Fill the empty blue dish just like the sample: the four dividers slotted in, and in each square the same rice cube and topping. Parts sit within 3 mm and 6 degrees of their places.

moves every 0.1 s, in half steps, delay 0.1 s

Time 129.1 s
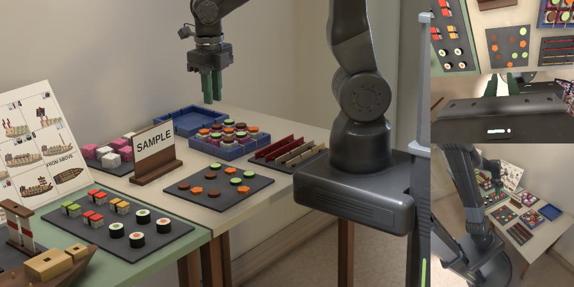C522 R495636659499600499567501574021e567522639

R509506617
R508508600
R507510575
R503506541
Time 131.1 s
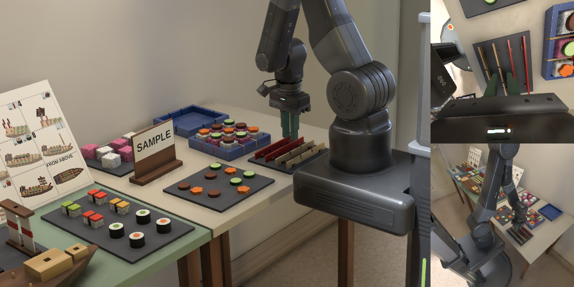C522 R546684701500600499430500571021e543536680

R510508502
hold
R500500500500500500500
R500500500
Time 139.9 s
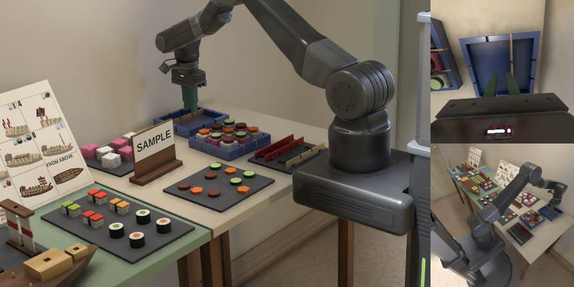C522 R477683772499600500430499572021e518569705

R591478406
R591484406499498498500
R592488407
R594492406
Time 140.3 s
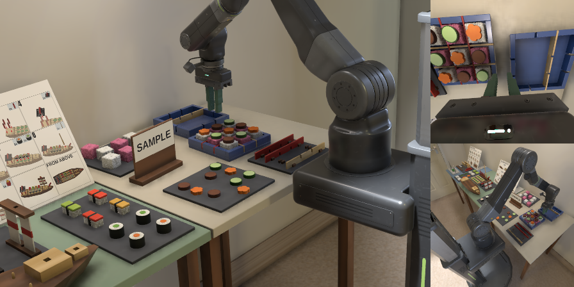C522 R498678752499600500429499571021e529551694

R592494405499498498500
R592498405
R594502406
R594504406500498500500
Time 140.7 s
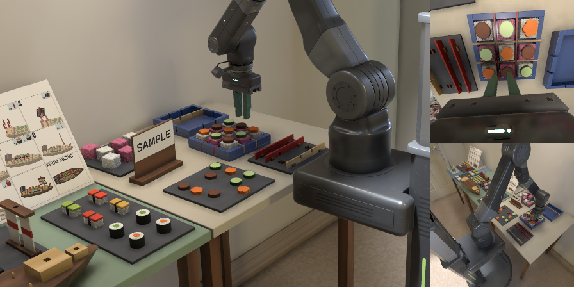C522 R518678731500600500429500570021e539540684

R594508406
R592512407
R592516407499498498500
R589522410
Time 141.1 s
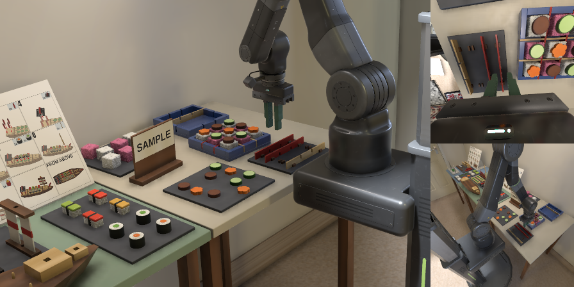C522 R539680711499600500428499569021e545534678

R573524426
R555522444
R531512469
hold
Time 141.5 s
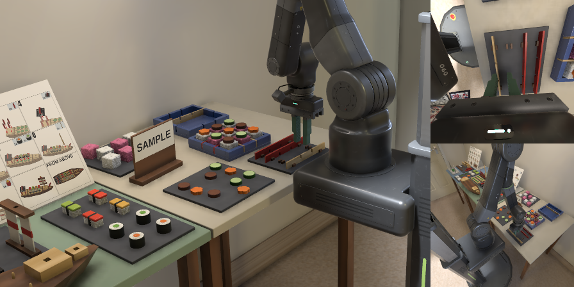C522 R553685696500600500427500569021e545536681

R500500497
hold
R500504500
R502524499
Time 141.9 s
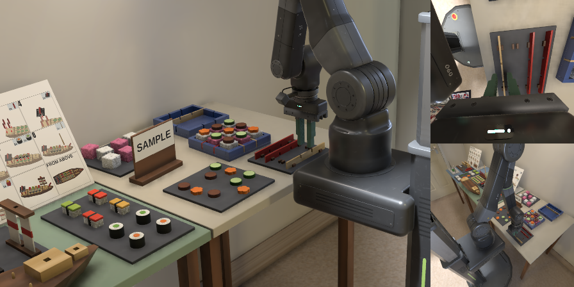C522 R553685695500600500427500569021e544536681

R502542499
R500538500
R500526500
R500512497
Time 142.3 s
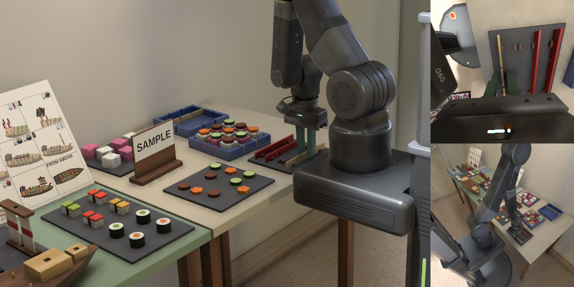C522 R553693696500600500427500569021e537544690

hold
hold
R500500500500500500479
hold
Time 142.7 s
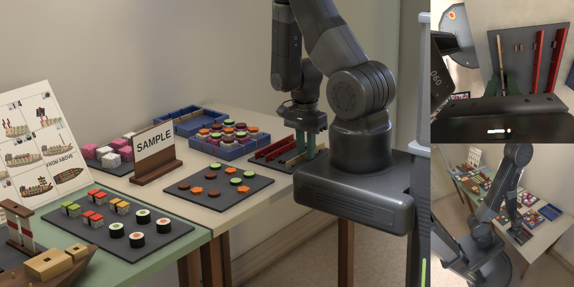C522 R553694695500600500427500569021e536544691

hold
R502498499
hold
hold
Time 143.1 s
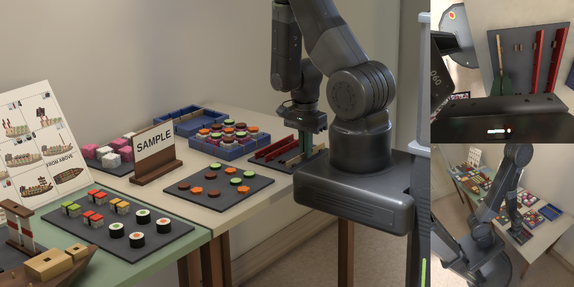C522 R553694695500600500427500569003e537544691

R500472500
R497446503
R480436519
R455442543
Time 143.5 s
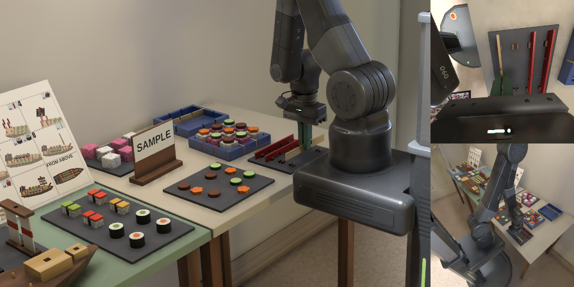C522 R551684697500600500427500569003e545535680

R435454565
R422466578500502500500
R414474585
R414482585
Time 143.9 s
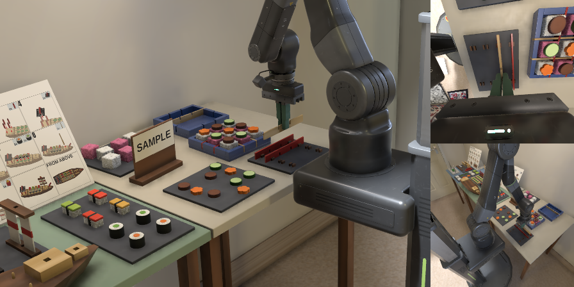C522 R535676714500600499428501569003e546534677

R414488585
R414492585501502502500
R414496585
R414498585
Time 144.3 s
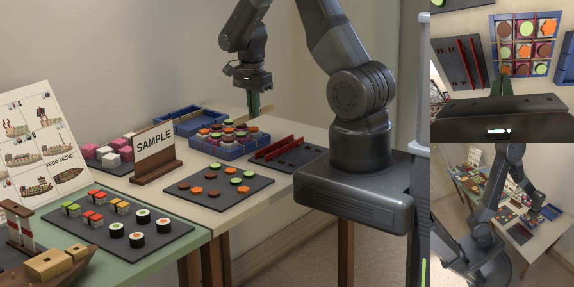C522 R516674733500600500429500570003e538540684

R414502585501502502500
R414506585
R416512583
R416516583500502500500
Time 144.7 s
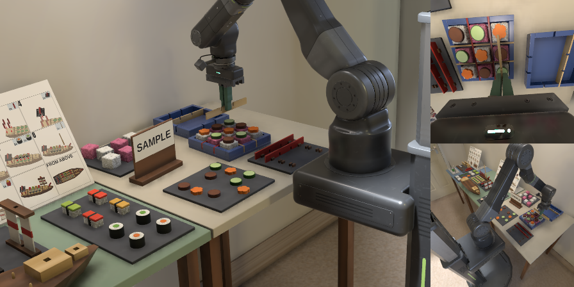C522 R497676752500600500429500571003e528552694

R417524582
R422532578
R439540561
R459540542
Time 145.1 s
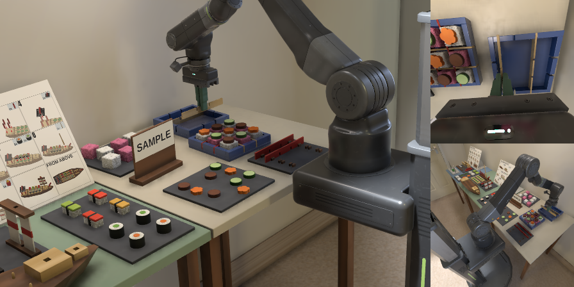C522 R480683769501600499430501571003e518569705

R480526519504502502500
R494508505
R502498499
hold
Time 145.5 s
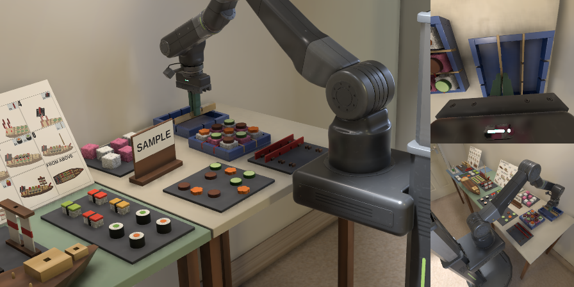C522 R477686772500600501430500572003e516574707

hold
hold
R500506500
R500510500
R500508497
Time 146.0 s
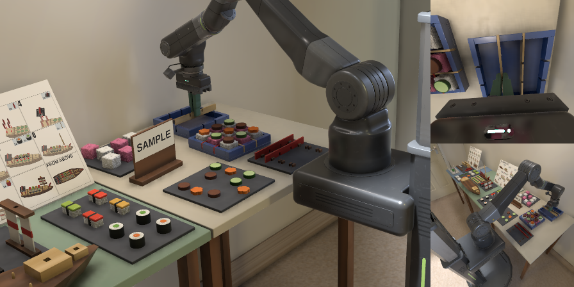C522 R477688772500600500431500572003e515575707

R502502496
R503502495
R505502496
hold
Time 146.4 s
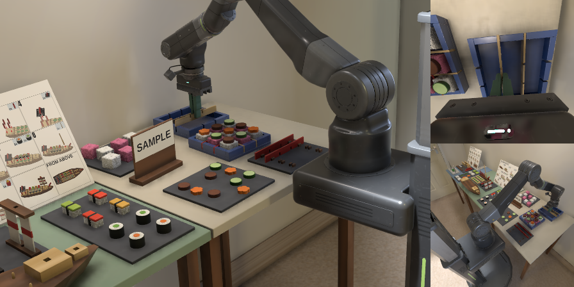C522 R477689772500600501430499572003e515574707

R500500500
R498500501
hold
R500500500500500500500
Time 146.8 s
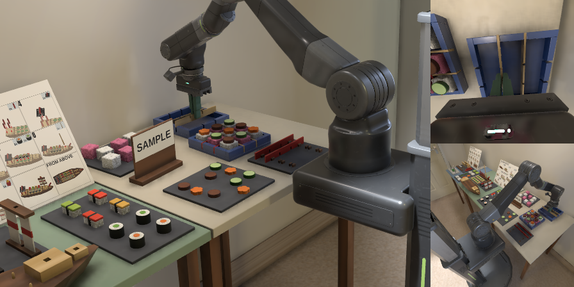C522 R477689772500600500430500572003e515575707

R502502499
hold
hold
hold
R500508497
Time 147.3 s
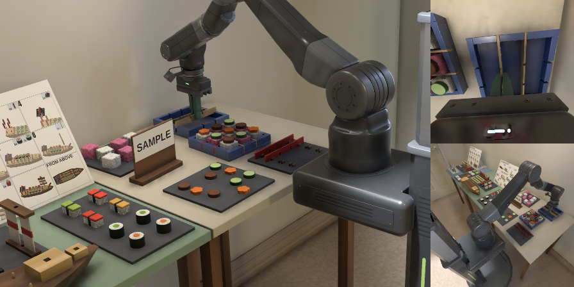C522 R477689772500600500430500572003e515575707

R500516497
R500518497
R502514499
hold
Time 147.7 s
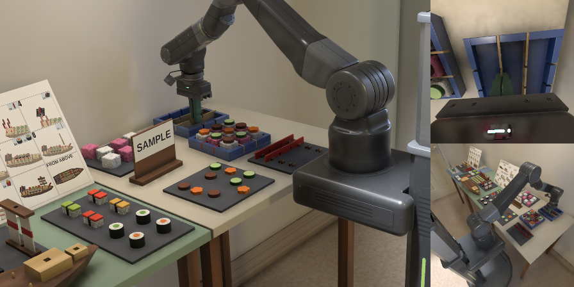C522 R477693772500600500430500572003e514578708

hold
hold
R502500499500500500515
hold
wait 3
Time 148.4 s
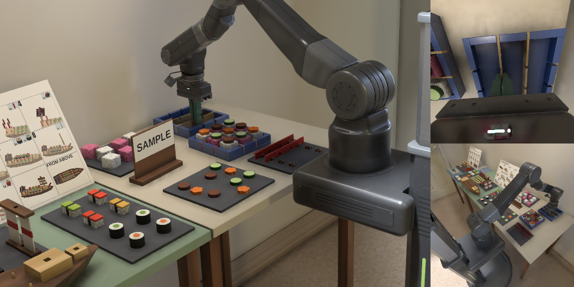C522 R477693772500600500430500572018e514578708

hold
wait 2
R500470497
R503444495500500500503
R522432476
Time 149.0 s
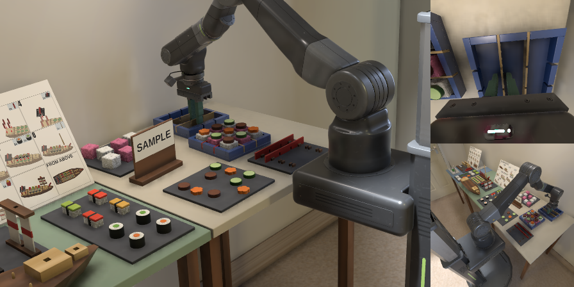C522 R477689772500600500430500572018e516574707

R544436456500498500500
R564446433
R578460419
R584472414500498500500
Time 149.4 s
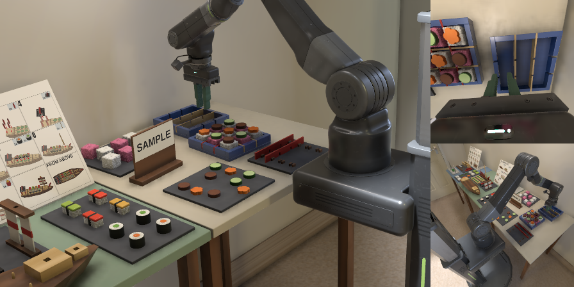C522 R488677761500600500430500571021e525556697

R587482411
R586492410499498498500
R586498410
R586506410499498498500
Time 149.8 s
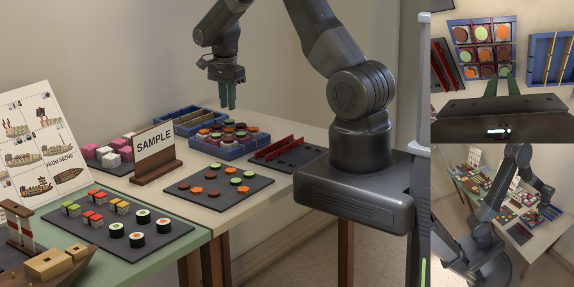C522 R507674741500600501429499570021e535543686

R586512410
R586524413500498500500
R581534416
R563542435499498498500
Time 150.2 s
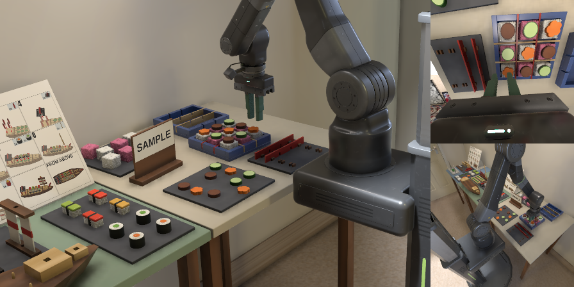C522 R526678722500600501428499569021e541537681

R542544457
R520528478
R506508492
hold
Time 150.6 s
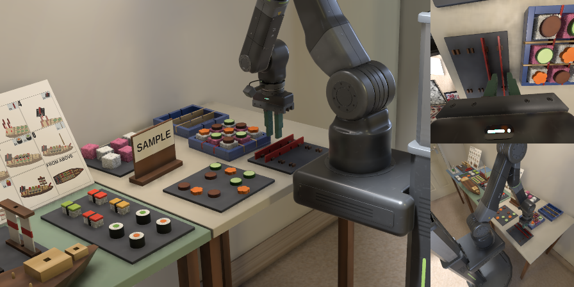C522 R534685714500600500427500569021e539539683

hold
R500522500
R500544500
R500542500
